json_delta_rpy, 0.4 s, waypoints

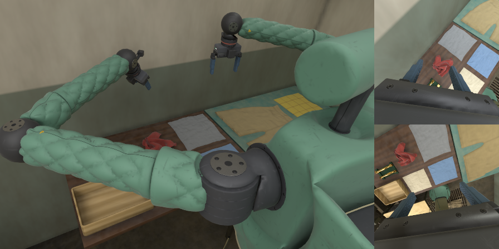R 734 -92 540, 0 0 -100, 0 -100 0, 110. L 862 258 443, 44 -39 -81, -79 -59 -15, 66. Camera -224 486 1073, 72 -32 -62, -35 -93 7

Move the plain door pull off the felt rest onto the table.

{"right": {"position": {"x": 0.1, "y": 0.1, "z": 0.1}, "rotation": {"roll": 0.1, "pitch": 0.0, "yaw": 0.0}}, "left": {"position": {"x": -34.5, "y": 73.2, "z": -10.9}, "rotation": {"roll": 16.2, "pitch": 10.7, "yaw": -9.5}, "grip": 0.55}}
